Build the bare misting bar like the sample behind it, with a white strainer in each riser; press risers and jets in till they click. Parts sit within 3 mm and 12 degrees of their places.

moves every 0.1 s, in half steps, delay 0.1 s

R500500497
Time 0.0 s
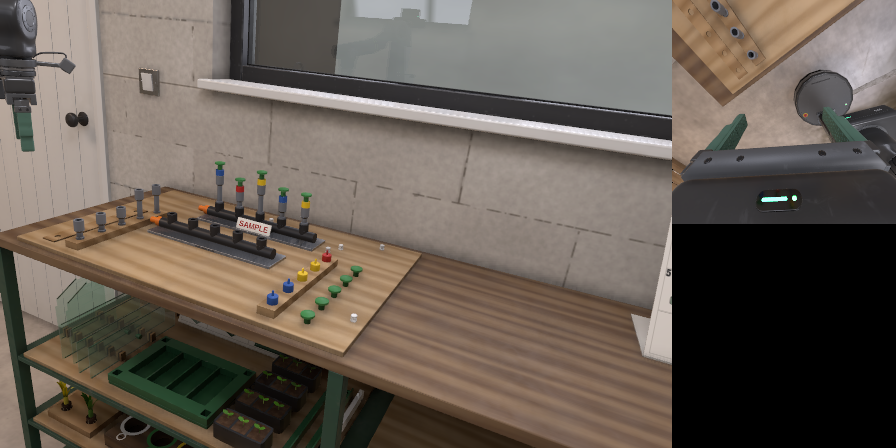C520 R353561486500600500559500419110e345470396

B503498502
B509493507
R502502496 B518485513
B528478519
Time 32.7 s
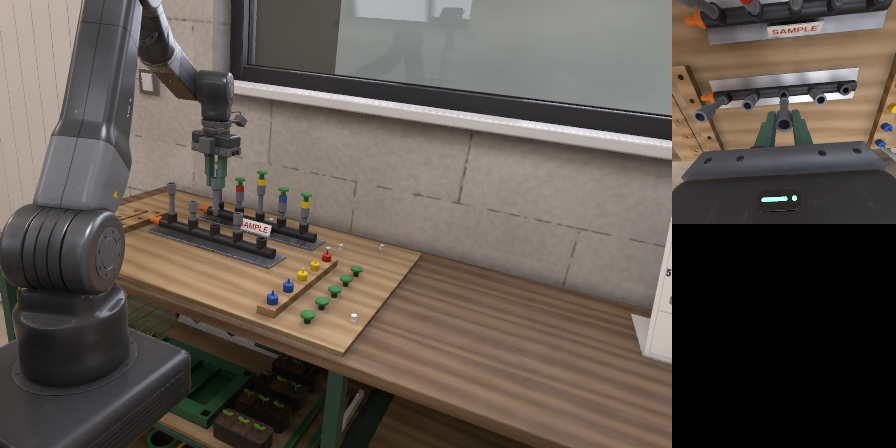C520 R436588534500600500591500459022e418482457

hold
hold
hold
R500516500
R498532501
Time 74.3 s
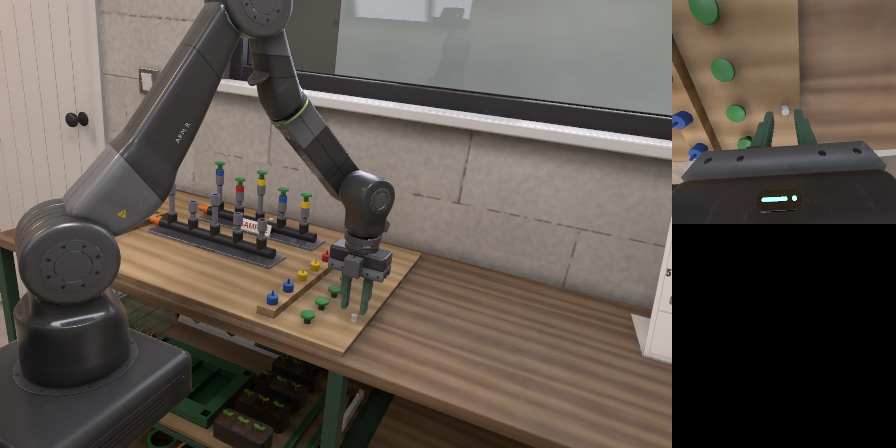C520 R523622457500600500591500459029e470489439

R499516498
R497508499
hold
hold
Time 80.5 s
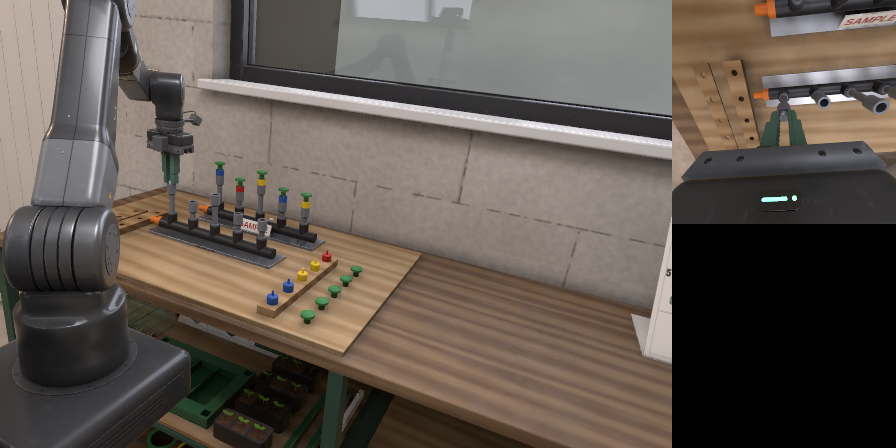C520 R404592548500600500591500459012e404490467

R501498497500500500510
hold
hold
hold
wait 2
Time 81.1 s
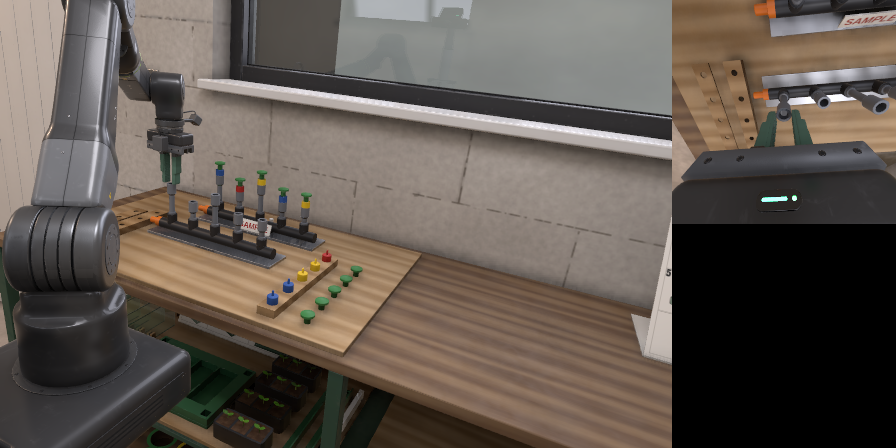C520 R404592548500600500591500459022e404490467

R501494497
R501488497
R504472498500502500508
R508450499500504500500
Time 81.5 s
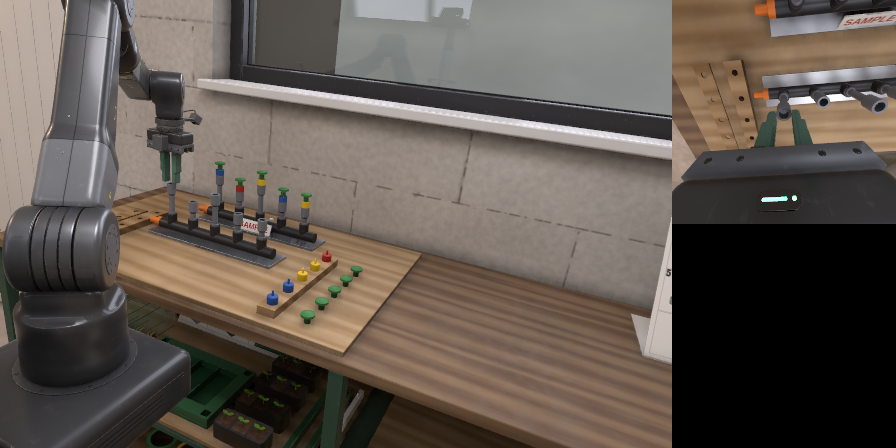C520 R404591548500600500591500459022e404489466

R527436508501508502500
R557434522499514503500
R581442534499518503500
R593450537498522501500
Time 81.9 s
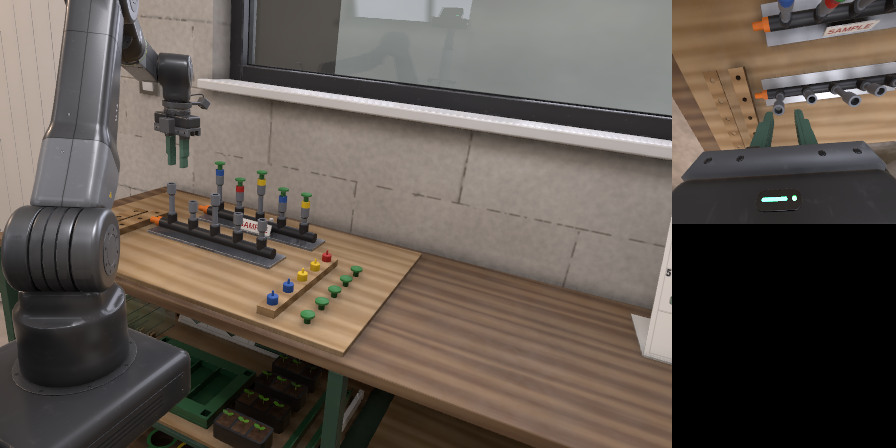C520 R410579551499600500589500453030e407488465

R598456537498524501500
R599462541499526503500
R599468541497526503500
R601474540496526502500
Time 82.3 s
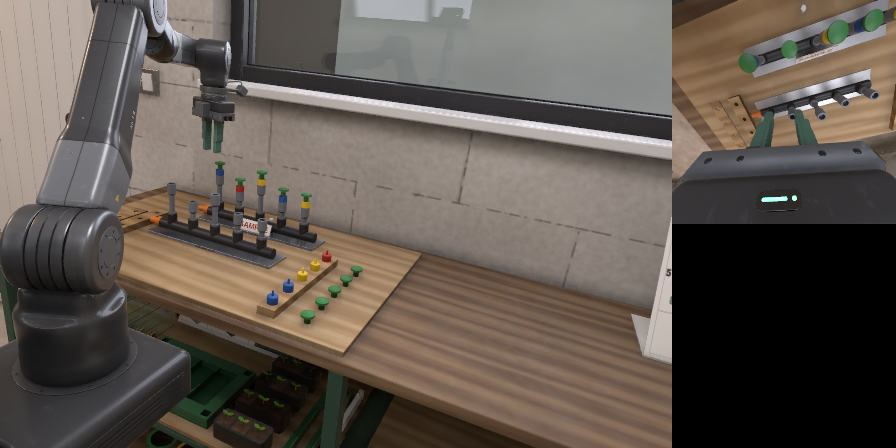C520 R430570560497600498579501439030e416492471

R602484542498528501500
R602498542499528503500
R594522539499526503500
R581554534498526501500
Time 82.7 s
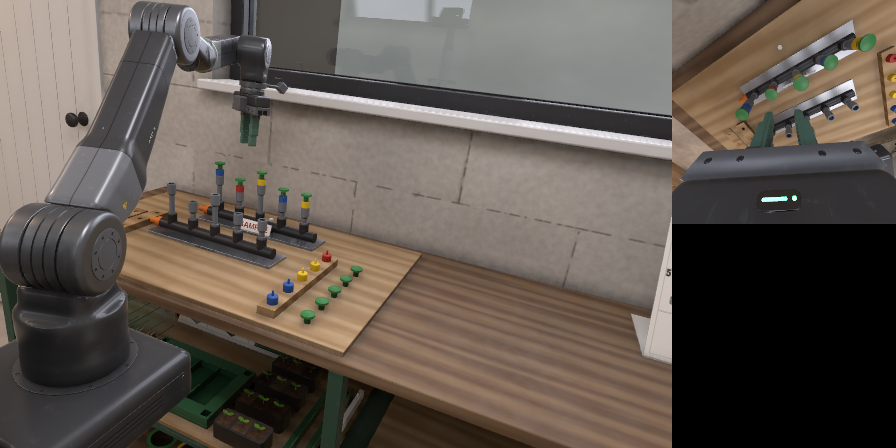C520 R452567570495600497565501424030e427504483

R559582523498524501500
R535600511498522501500
R518604506501520502500
R506600504501516502500
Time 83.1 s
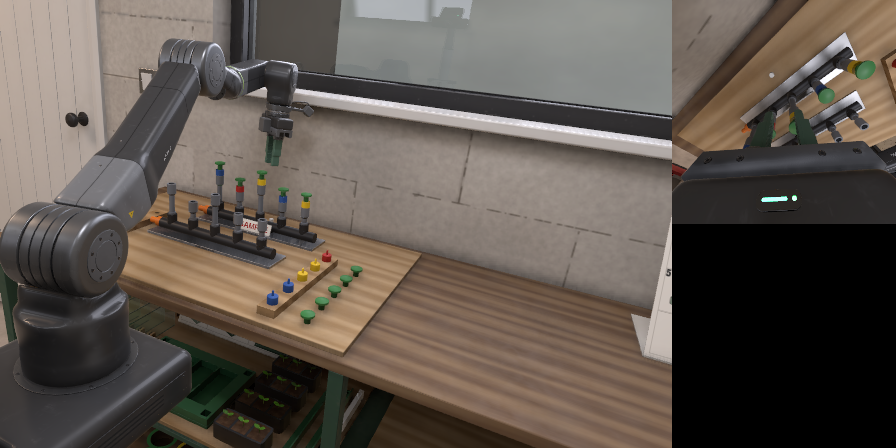C520 R465583575493600496550500414030e435517491

R503594512500510500500
R498592527
R493588535
R490580532
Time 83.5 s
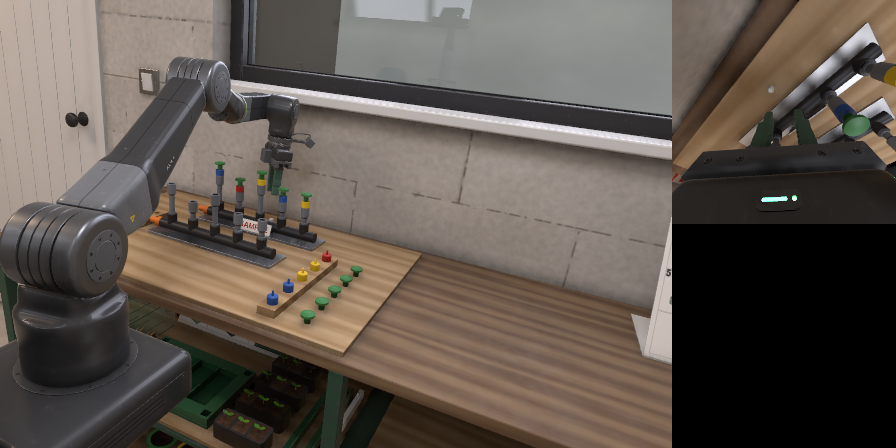C520 R466604579492600496543500410030e437527496

R492564523
R502542510
R507522501
hold
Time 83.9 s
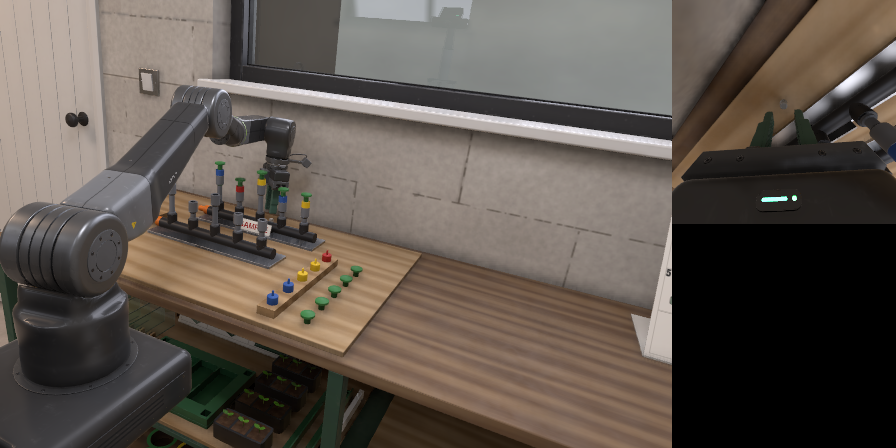C520 R465618584492600496543500410030e436539502

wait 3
R499498498
hold
R497498499
hold
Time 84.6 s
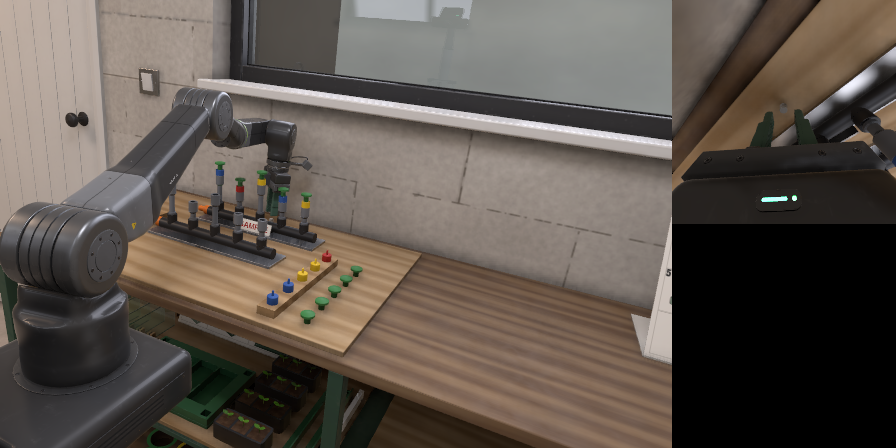C520 R466619584492600496543500410030e437540502

hold
hold
R501512497
R501526497
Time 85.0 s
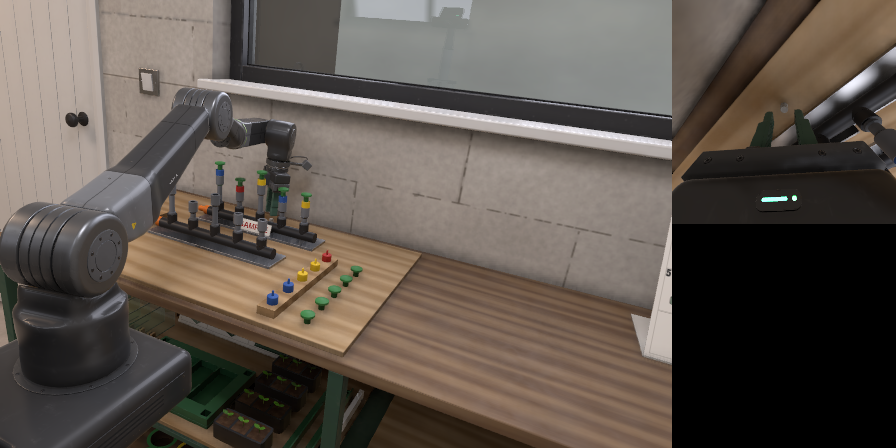C520 R465619585492600497543500410030e437540502

R501528497
R501518497
hold
hold
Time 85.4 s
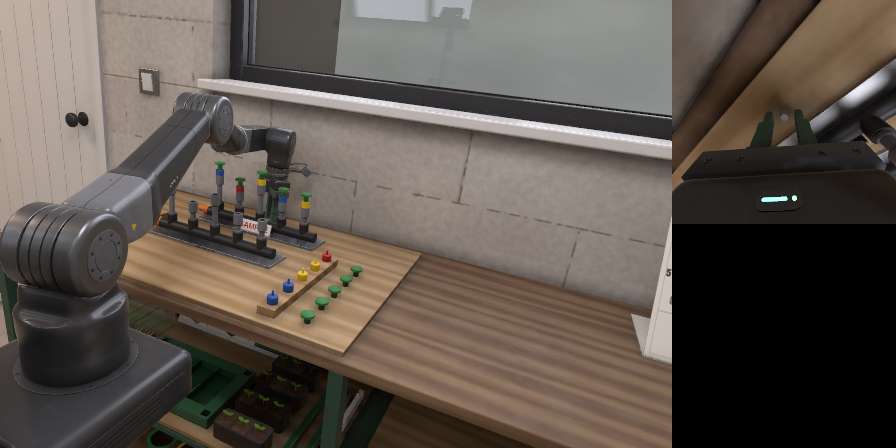C520 R465625585492600496543500410030e437542503

R499498498
R499498498500500500479
hold
hold
hold
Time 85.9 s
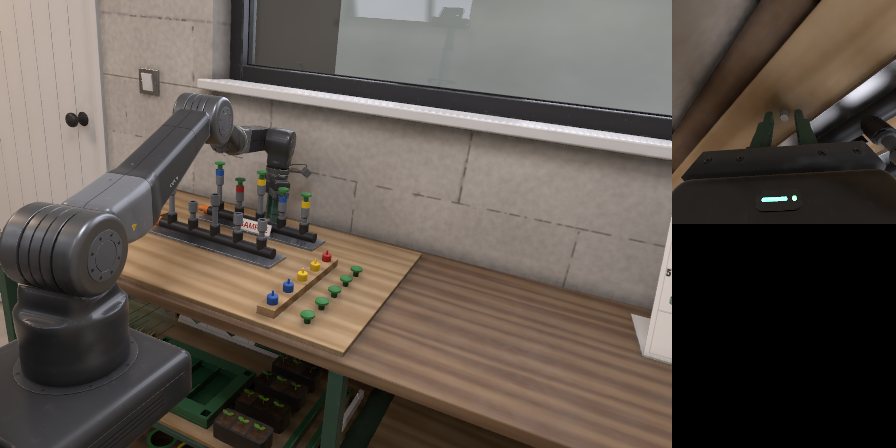C520 R465625585492600496543500410030e437542503

hold
hold
R501496497
R501490497
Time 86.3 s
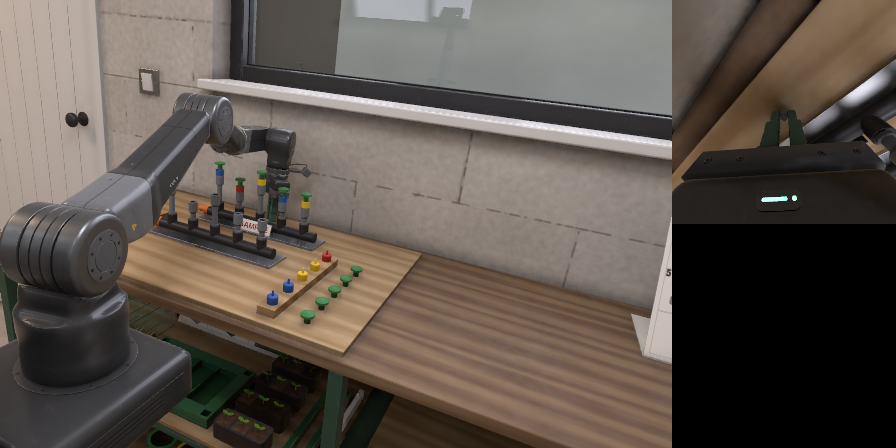C520 R465625585492600496543500410012e437542503

R497474497
R491456495
R494436485
R507420471
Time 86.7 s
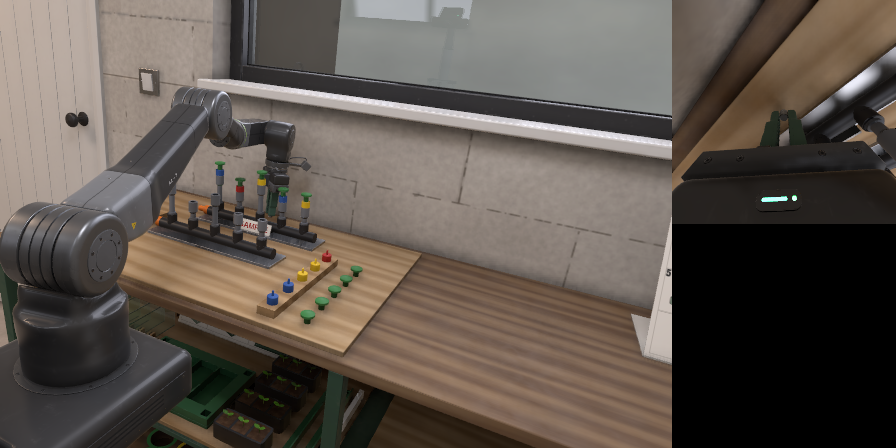C520 R464618584492600497543500410012e436539502

R513416464
R511424465
R505432474498498501500
R500432485498494501500
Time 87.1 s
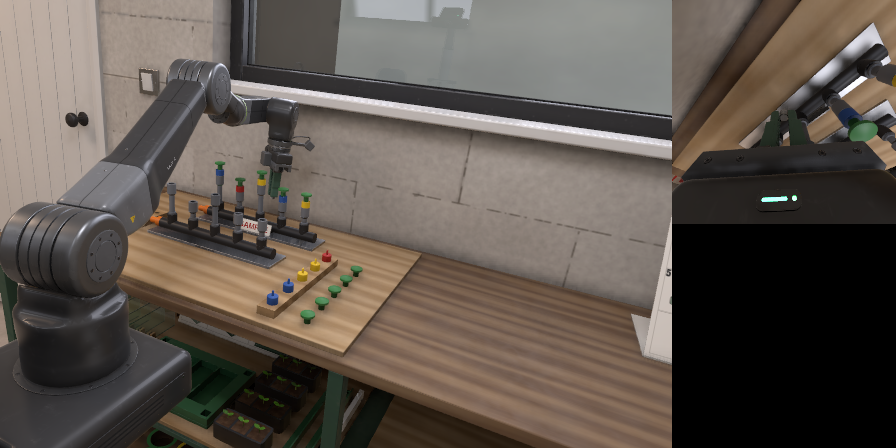C520 R467602578492600497543500410012e437525496

R494420492500488500500
R489404489500482500500
R476398479500478500500
R463404468500474500500
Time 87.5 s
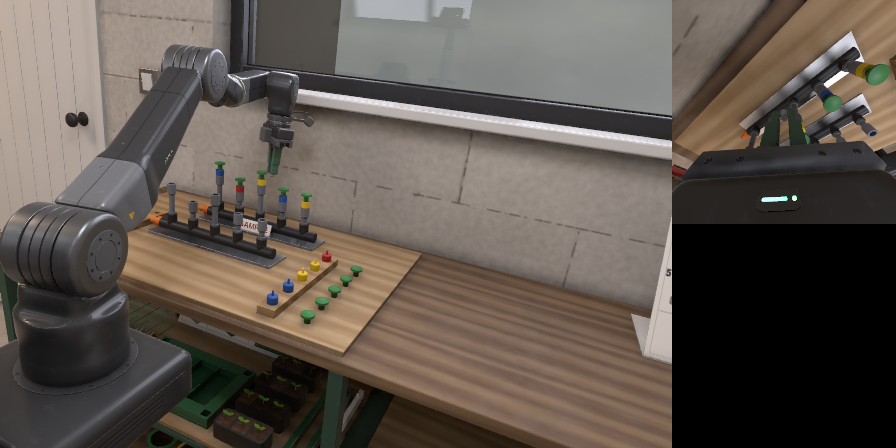C520 R465584576493600496552500415012e436519492

R445424456500472500500
R429452443500472500500
R418482437500472500500
R416504433500470500500
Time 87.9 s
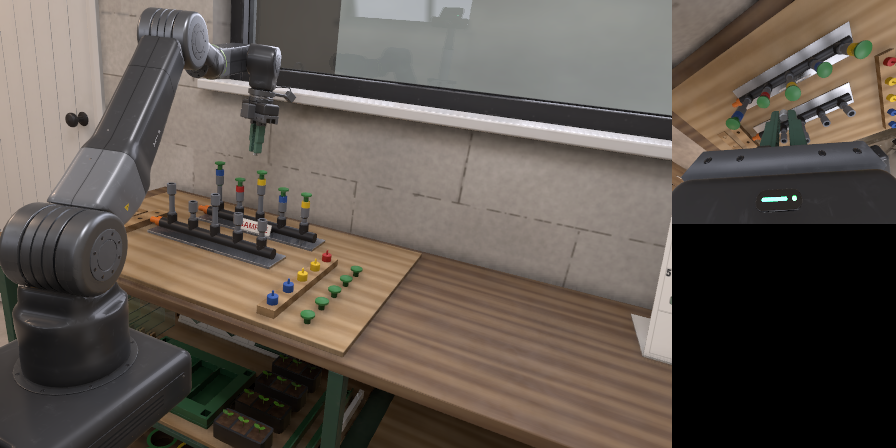C520 R452571566494600494569500427012e429504483

R417522435498470501500
R419534436498472501500
R423546439500474500500
R425552440500476500500
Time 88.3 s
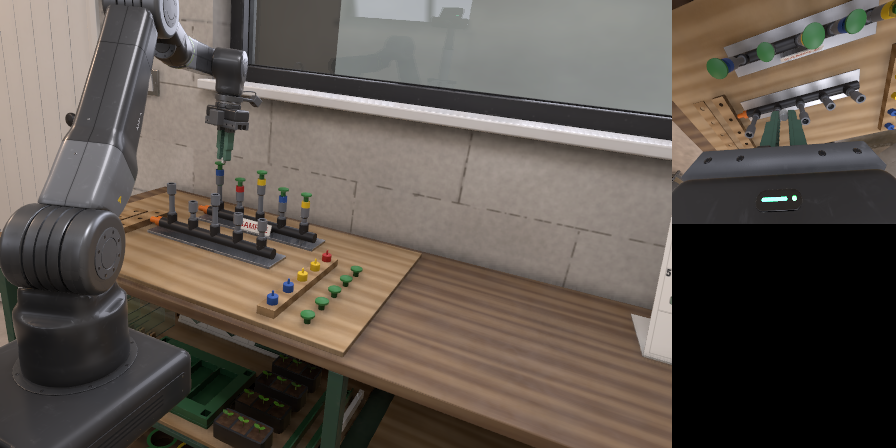C520 R434576552495600493583500444012e420492471

R435556449500478500500
R451558460501482502500
R466550471501488502500
R480534482500492500500
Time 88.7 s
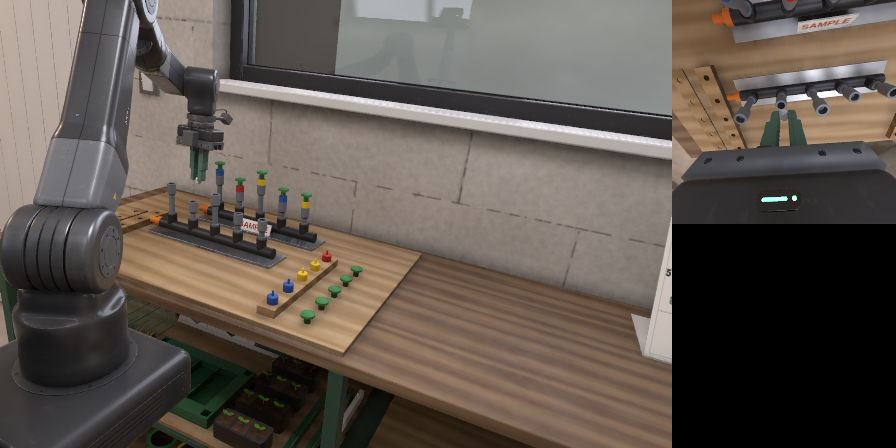C520 R422589543496600492590500457012e413488465

R492518490
hold
R501500497
hold
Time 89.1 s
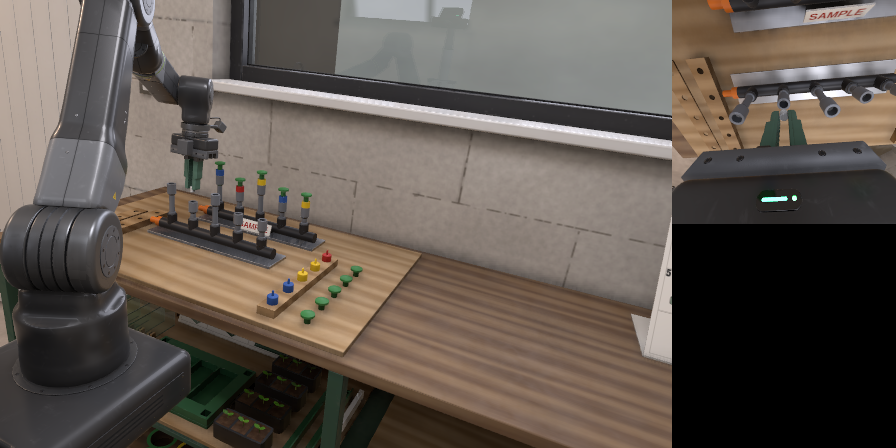C520 R420593541497600492591500459012e412488466

hold
R501516497
R501532497
R501532497
R501522497
R501516497
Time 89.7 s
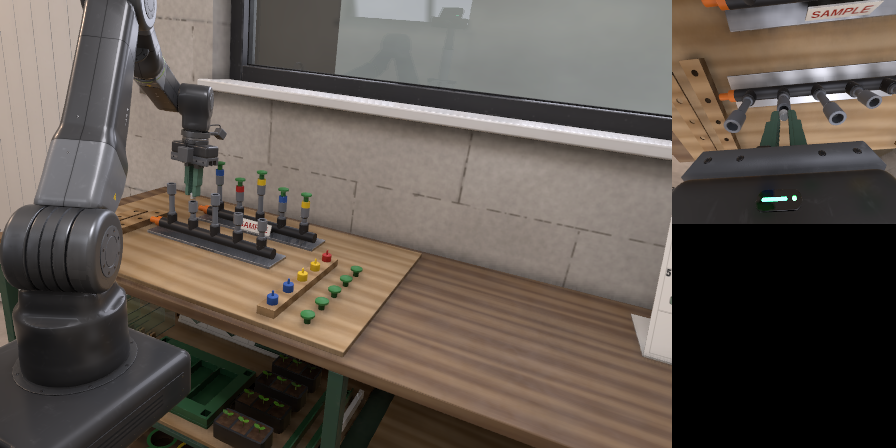C520 R420598541497600492591500459012e412490468

R501512497
hold
R501500497
hold
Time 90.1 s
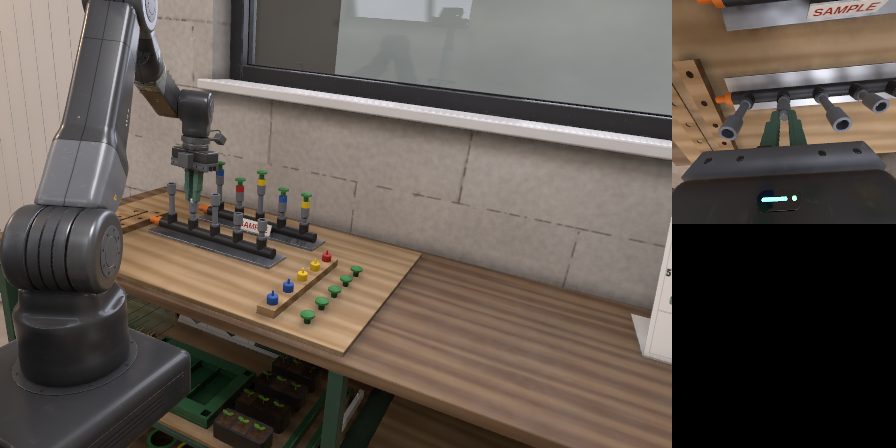C520 R420601541497600492591500459012e412491469

hold
R499498498500500500510
hold
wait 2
R501494497
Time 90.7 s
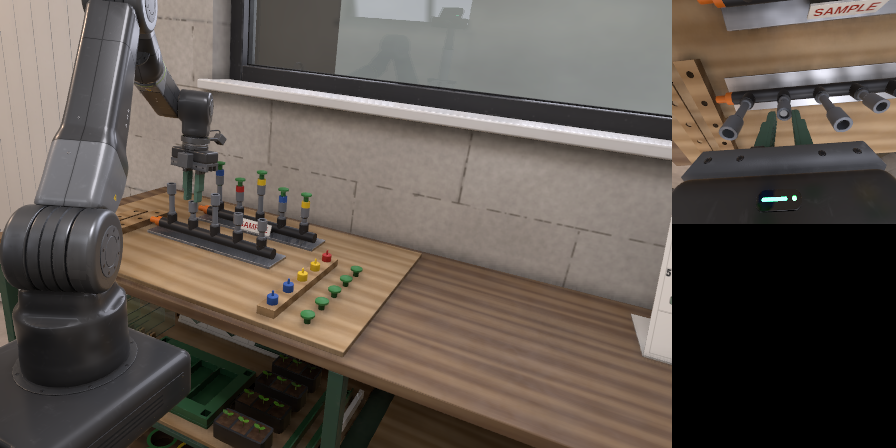C520 R420601541497600492591500459022e412491469

R501486497
R505470496500500500517
R507452491
R521442476
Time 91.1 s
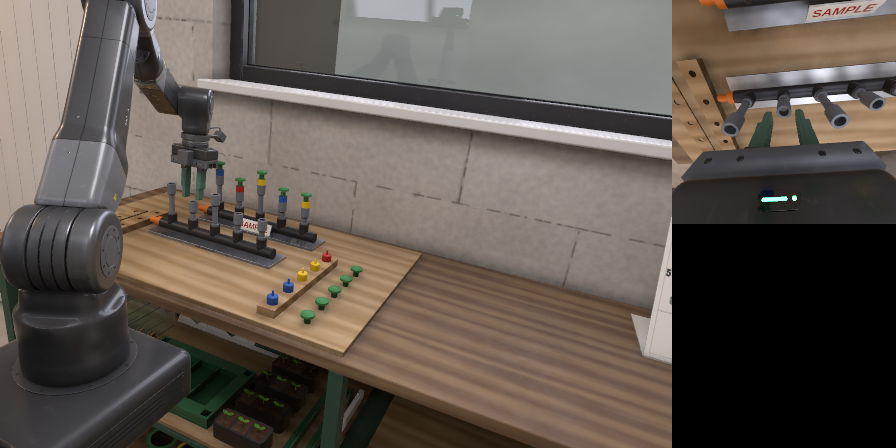C520 R420598541497600492591500459039e412490468

R543442456503500501500
R562458440
R572478429502500499500
R575498426501500497500
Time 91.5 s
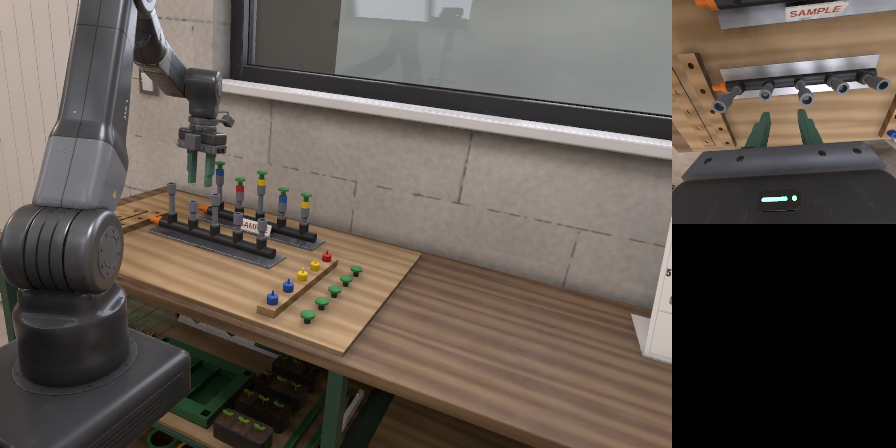C520 R428587533496600493591501459039e416483458

R576510423503500497500
R574518424
R574524424502500499500
R573530426502500499500
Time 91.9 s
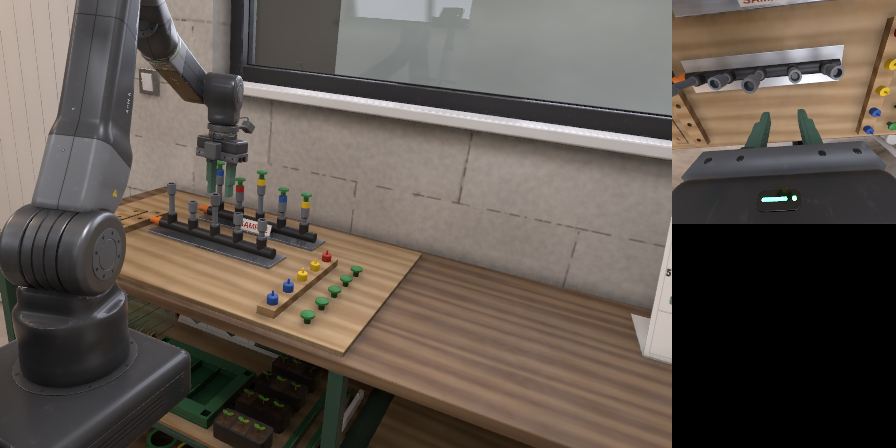C520 R444588518498600495591500459039e422478448

R573532426504500498500
R572534427
R572536427501500497500
R570538430501500497500
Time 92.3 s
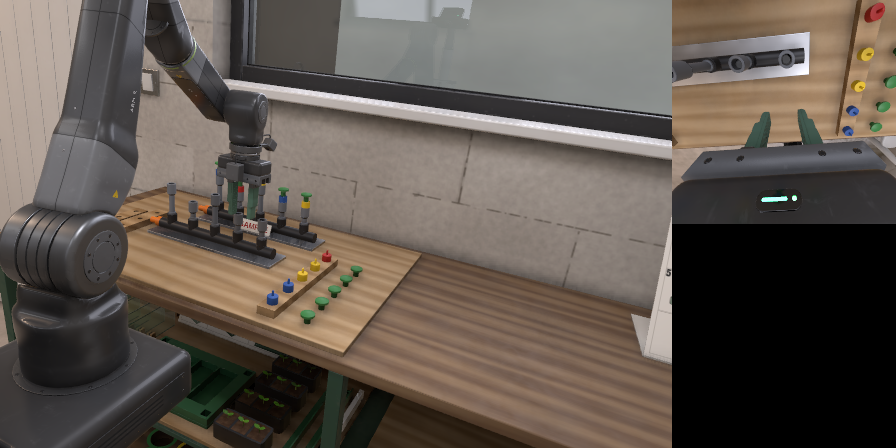C520 R460595502498600497591501459039e428476443

R570540430503500497500
R569542430
R569542430
R564540435502500499500
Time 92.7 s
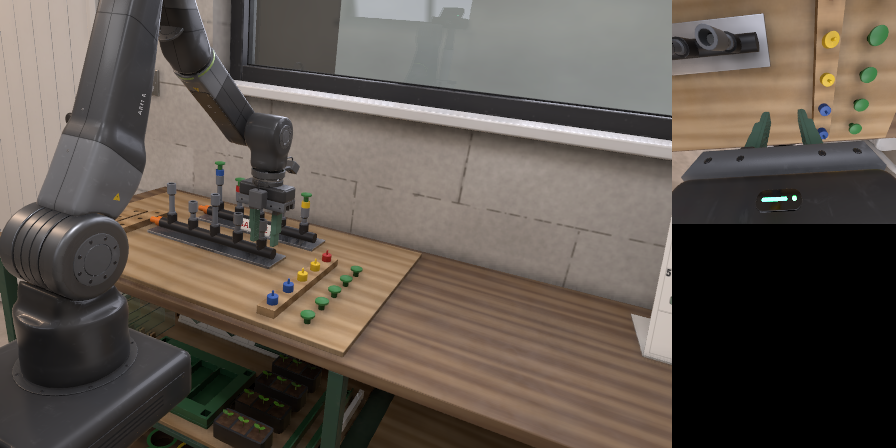C520 R475604487499600499591500459039e436477441

R554534443
R541526457
R525516472
R514508486
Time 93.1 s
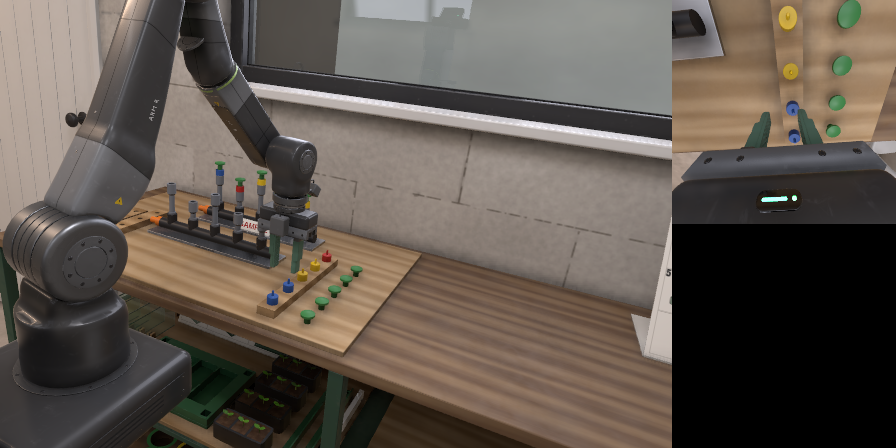C520 R487612476499600500591501459039e444479442

R504502494
R501500497
hold
hold
hold
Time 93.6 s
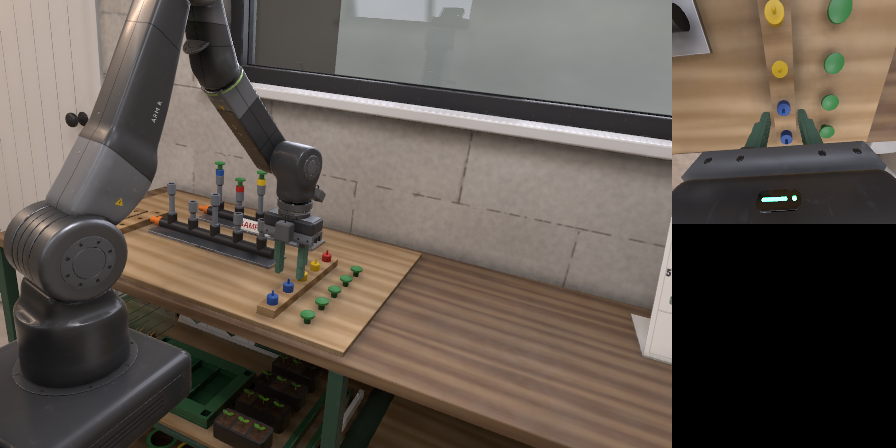C520 R489613474499600500591500459039e446479442

hold
R496500502
hold
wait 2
R499512498
